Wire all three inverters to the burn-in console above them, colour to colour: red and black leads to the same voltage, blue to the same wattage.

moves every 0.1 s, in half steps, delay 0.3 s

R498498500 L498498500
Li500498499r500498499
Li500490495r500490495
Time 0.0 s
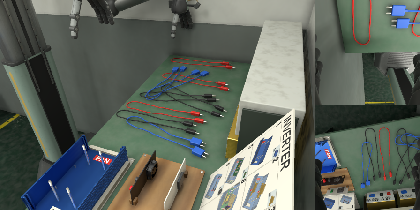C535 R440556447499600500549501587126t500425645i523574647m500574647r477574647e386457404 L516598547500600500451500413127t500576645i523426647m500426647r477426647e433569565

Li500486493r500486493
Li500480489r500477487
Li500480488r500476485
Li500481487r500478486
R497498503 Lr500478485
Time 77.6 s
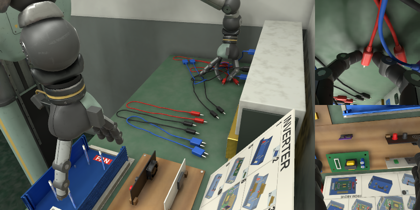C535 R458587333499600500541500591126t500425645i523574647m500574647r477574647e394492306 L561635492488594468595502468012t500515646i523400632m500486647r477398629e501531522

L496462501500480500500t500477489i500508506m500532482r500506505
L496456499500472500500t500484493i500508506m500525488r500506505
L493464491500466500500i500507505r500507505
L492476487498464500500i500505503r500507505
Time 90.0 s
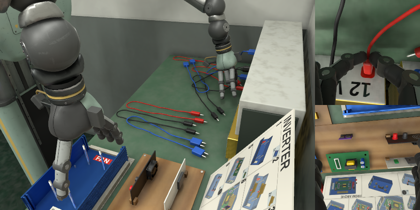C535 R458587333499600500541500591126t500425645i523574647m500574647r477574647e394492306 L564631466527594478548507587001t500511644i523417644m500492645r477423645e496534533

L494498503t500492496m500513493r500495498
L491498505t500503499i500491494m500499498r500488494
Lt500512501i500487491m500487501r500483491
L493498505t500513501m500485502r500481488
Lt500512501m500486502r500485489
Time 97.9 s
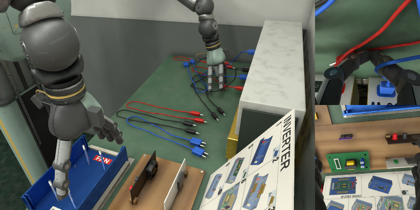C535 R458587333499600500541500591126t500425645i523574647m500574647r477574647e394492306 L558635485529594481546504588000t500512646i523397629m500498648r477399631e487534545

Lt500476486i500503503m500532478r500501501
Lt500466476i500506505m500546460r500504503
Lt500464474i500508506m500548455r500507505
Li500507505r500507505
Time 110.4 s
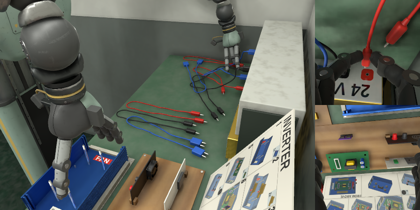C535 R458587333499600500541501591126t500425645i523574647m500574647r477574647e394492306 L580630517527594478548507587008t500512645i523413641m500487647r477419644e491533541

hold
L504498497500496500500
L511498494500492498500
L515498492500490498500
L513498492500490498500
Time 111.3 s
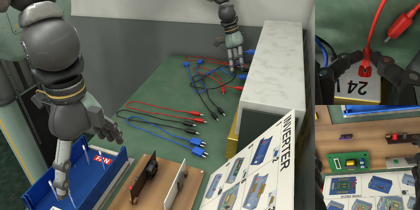C535 R458587333499600500541501591126t500425645i523574647m500574647r477574647e394492306 L584630515530593479542507591008t500512645i523417644m500487647r477423645e492534538

L505498495
L503496495t500481491i500495497m500529485
Lt500478489m500534481
L502498498t500475486i500495497m500538476
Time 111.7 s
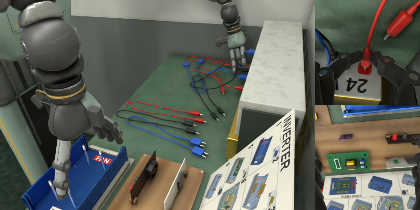C535 R458587333499600500541500591126t500425645i523574647m500574647r477574647e394492306 L586630515530593479542507591008t500512645i523417644m500487647r477422645e494535535

Lt500472484m500542472
Lt500469481m500545467
Lt500467478m500548462
L507500493
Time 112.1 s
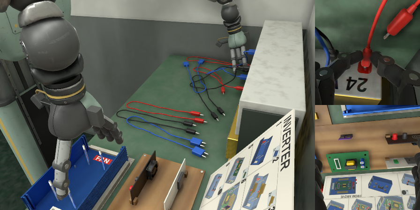C535 R457587333499600500541500591126t500425645i523574647m500574647r477574647e394492306 L587630514530593479542507591008t500512645i523412641m500487647r477422645e494535534

L514500488
L518500483t500468479
L522498481
L520500483
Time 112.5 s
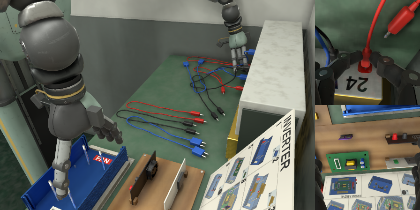C535 R457587333499600500541501591126t500425645i523574647m500574647r477574647e394492306 L588630514529593480542507591007t500511644i523411640m500487647r477422644e496535532

hold
L514500486
hold
L512500488
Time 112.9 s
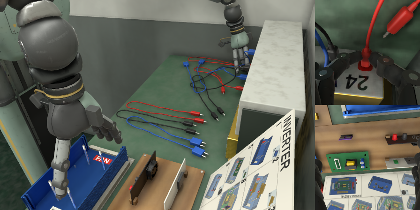C535 R457586333499600500541500591126t500425645i523574647m500574647r477574647e394492306 L589630513529594480542507591007t500511644i523411640m500487647r477422644e497536528

L501500496
L492500503
L492500503
hold
hold
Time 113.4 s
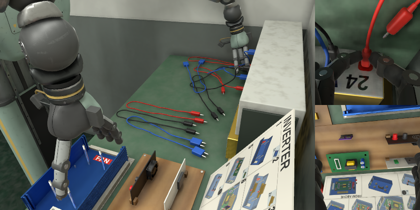C535 R458587333499600500541500591126t500425645i523574647m500574647r477574647e394492306 L588630513530593479542506590007t500511644i523411640m500487647r477422644e496535531

Lt500469480m500548463r500500501
Lt500477487i500496497m500539475r500494498
Lt500495497i500492494m500516492r500487493
L494500501t500509501m500496499r500482489
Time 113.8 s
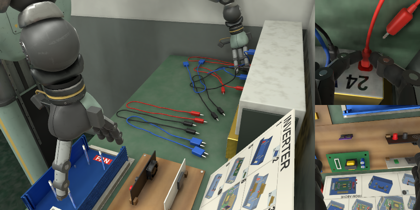C535 R458587333499600500541500591126t500425645i523574647m500574647r477574647e394492306 L588630513530593479542507591007t500511644i523411640m500487647r477421644e496535532

Lt500510501i500487489m500493500r500483488
Lt500510501m500493500r500484487
Lt500506501r500490490
Lt500502500i500493494m500499500r500490490
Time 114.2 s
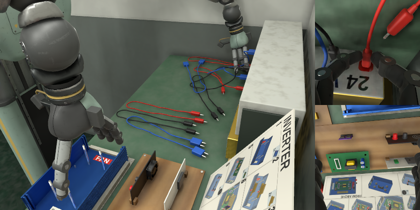C535 R458587333499600500541500591126t500425645i523574647m500574647r477574647e394492306 L588630514530593479542507591015t500517644i523406636m500484646r477403634e495535532

L496492499i500494494
L488472502i500496496r500496496e498480514
L480450505r500499499
L471424506i500498498r500503503
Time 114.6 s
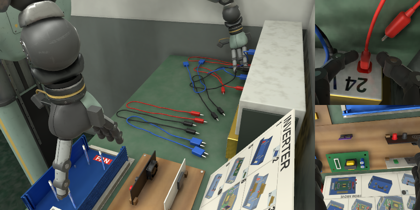C535 R458587333499600500541501591126t500425645i523574647m500574647r477574647e394492306 L588630514530593479542507591024t500522645i523399631m500480646r477394626e495535533

L464406501i500498498r500504504
L463396497
L462396491r500502502
L463412481500508502500
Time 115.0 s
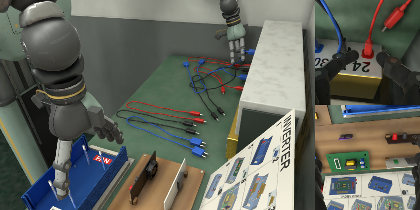C535 R458587333499600500541501591126t500425645i523574647m500574647r477574647e394492306 L583616515530593480542506591024t500521645i523401632m500480646r477396628e490527544

L466436473500516502500i500497498r500501500
L471460470500526502500
L476480471500532502500i500496496r500499499
L479492469500536500500r500498498
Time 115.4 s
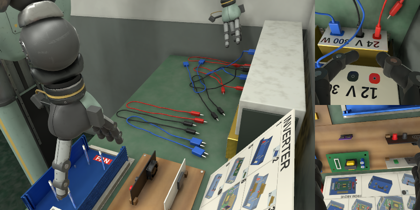C535 R457587333499600500541500591126t500425645i523574647m500574647r477574647e394492306 L575597511529593478547506588024t500521645i523401633m500480646r477398630e484521550

L481496464500538500500
L479498463500538500500r500496496
L479498463500536500500r500497498
L479498463500536500500e516492482
